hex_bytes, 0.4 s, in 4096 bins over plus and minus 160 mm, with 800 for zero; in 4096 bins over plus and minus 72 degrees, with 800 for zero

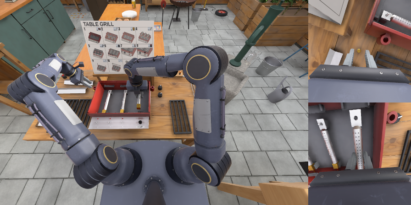R -92 561 396, 0 100 0, 100 0 1, 20. L -463 597 523, 33 94 9, 27 0 -96, 31. Base. Camera 1504, 0 85 53, 100 0 0

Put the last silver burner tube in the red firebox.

81480894F88A7DC80EFFF800800800800800800B7F800800800
